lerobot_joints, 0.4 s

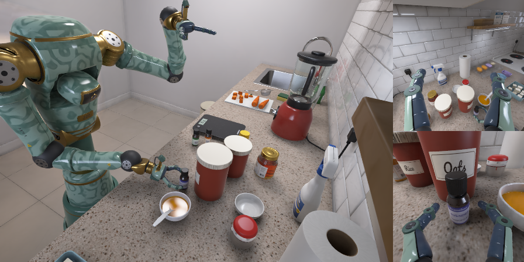R joints 2 -5 -26 94 -23 -21 108, 442 35 34, 92 32 -22, 32 -95 0, 52, tips 0 -31 96, 0 31 97. L joints 49 49 3 135 -115 75 -72, 383 180 434, 87 -48 -12, -49 -87 -10, 83, tips 0 50 96, 0 -49 97. Torso joints 483. Camera 664 -379 520, -35 76 -54, 88 47 9
{"right_j1.pos": 2.4, "right_j2.pos": -5.4, "right_j3.pos": -25.8, "right_j4.pos": 94.3, "right_j5.pos": -22.6, "right_j6.pos": -20.8, "right_j7.pos": 108.3, "right_grip.pos": 62, "right_thumb_x.pos": 0.0, "right_thumb_y.pos": -31.3, "right_thumb_z.pos": 96.1, "right_index_x.pos": 0.0, "right_index_y.pos": 31.3, "right_index_z.pos": 96.9, "left_j1.pos": 48.6, "left_j2.pos": 49.1, "left_j3.pos": 2.7, "left_j4.pos": 135.2, "left_j5.pos": -115.2, "left_j6.pos": 75.0, "left_j7.pos": -72.3, "left_grip.pos": 100, "left_thumb_x.pos": 0.0, "left_thumb_y.pos": 49.7, "left_thumb_z.pos": 96.4, "left_index_x.pos": 0.0, "left_index_y.pos": -49.4, "left_index_z.pos": 96.7, "t1.pos": 482.5}

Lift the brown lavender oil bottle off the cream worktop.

{"right_j1.pos": 2.4, "right_j2.pos": -5.4, "right_j3.pos": -25.8, "right_j4.pos": 94.4, "right_j5.pos": -22.6, "right_j6.pos": -20.8, "right_j7.pos": 108.3, "right_grip.pos": 51, "right_thumb_x.pos": 0.0, "right_thumb_y.pos": -27.3, "right_thumb_z.pos": 96.1, "right_index_x.pos": 0.0, "right_index_y.pos": 26.3, "right_index_z.pos": 96.9, "left_j1.pos": 52.5, "left_j2.pos": 50.9, "left_j3.pos": -5.2, "left_j4.pos": 134.1, "left_j5.pos": -115.2, "left_j6.pos": 77.4, "left_j7.pos": -78.1, "left_grip.pos": 74, "left_thumb_x.pos": 0.0, "left_thumb_y.pos": 36.2, "left_thumb_z.pos": 96.8, "left_index_x.pos": 0.0, "left_index_y.pos": -35.1, "left_index_z.pos": 97.3, "t1.pos": 482.5}
